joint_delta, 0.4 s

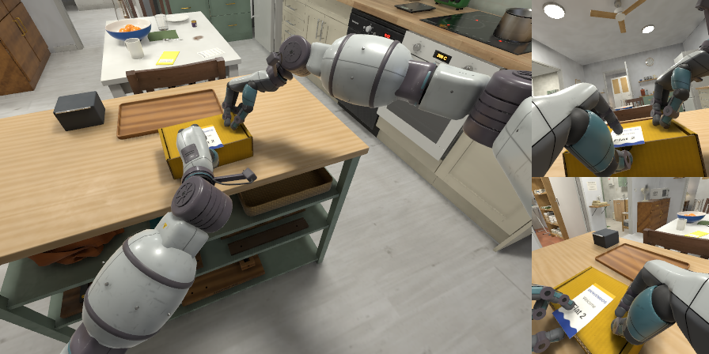R joints 103 53 -78 84 113 -49 4, 826 -201 92, -25 52 -82, 90 43 0, 0, tips 22 47 153, 24 71 155, 9 55 93. L joints 59 16 -52 115 -30 -67 78, 755 -106 84, 69 -31 -66, -73 -23 -65, 18, tips 21 -31 153, 23 -85 155, 9 -55 93. Torso joints 413. Base. Camera 217 -33 515, 63 -28 -72, -41 -91 0

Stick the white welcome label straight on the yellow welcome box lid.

R499500500500500501498501t500504499i501493498m500500497 L508497505500510496491501t500500500i500500500m500500500 B500500500
